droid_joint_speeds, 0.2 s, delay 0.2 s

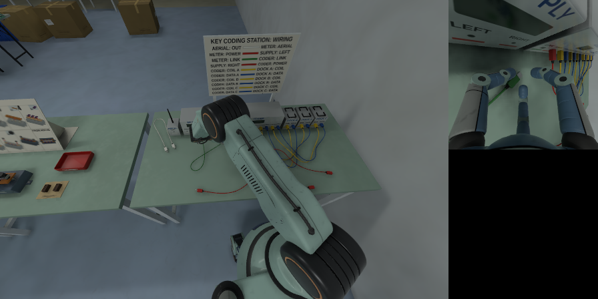R joints -23 62 80 110 -54 20, 607 70 44, 37 -65 -67, -60 -71 36, 31, tips 0 -23 147, 20 12 147, -20 12 147. Torso joints 307. Base. Head -11 56. Camera 39 196 767, 54 -11 -83, -19 -98 0

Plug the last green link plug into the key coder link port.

[0.01, 0.11, -0.08, -0.01, 0.02, 0.03, 0.79, 0.000, 0.000, 0.000, 0.000, 0.000, 0.000, 0.000, 0.000, 0.000, 0.000, 0.000, 0.000, 0.00, 0.00, 0.00]
